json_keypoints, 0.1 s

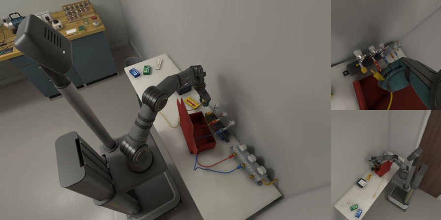R 525 115 221, -5 16 -99, 23 -96 -17, 7, tips 13 28 104, 21 49 105, 5 47 105. Base. Camera 86 -365 1042, 22 54 -82, 89 -45 -6
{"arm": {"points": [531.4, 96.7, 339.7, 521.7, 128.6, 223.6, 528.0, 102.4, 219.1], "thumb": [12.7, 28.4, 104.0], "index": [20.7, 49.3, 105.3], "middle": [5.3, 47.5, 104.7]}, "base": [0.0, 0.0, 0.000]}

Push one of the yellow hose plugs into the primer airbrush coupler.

{"arm": {"points": [518.1, 77.1, 286.8, 514.4, 109.6, 170.9, 515.3, 89.9, 167.1], "thumb": [14.1, 43.9, 98.2], "index": [18.9, 41.0, 102.3], "middle": [4.8, 40.8, 101.5]}}
